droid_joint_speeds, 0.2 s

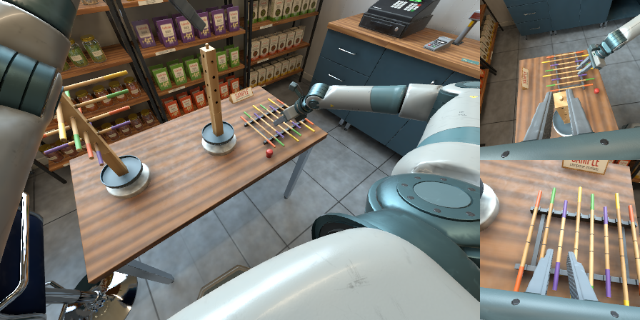R joints 64 79 -84 102 -116 40 27, 628 -537 848, 57 6 -82, 12 -99 0, 26. L joints 96 -12 -45 44 -98 89 -30, 715 -235 1260, 6 -64 -76, -100 -10 0, 24. Torso joints 704. Base. Camera 121 -40 1422, 54 -30 -79, -49 -87 0

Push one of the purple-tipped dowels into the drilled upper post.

[-0.17, -0.19, -0.03, -0.27, -0.10, -0.20, 0.01, 0.80, -0.13, -0.05, -0.08, 0.02, -0.05, -0.13, -0.02, 0.81, 0.001, 0.000, 0.000, 0.00]
